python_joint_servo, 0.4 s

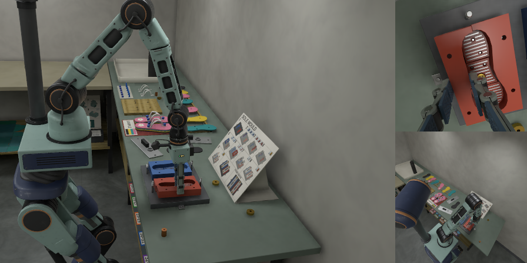R joints 17 34 0 128 5 14 -19, 404 -104 802, 7 0 -100, 3 100 0, 29. Torso joints 351. Base. Camera 96 -1235 1559, 28 87 -41, 96 -27 8
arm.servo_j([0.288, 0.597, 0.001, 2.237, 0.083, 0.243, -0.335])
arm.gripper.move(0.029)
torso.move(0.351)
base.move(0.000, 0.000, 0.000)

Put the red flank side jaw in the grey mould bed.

arm.servo_j([0.288, 0.621, 0.002, 2.233, 0.082, 0.221, -0.337])
arm.gripper.move(0.017)
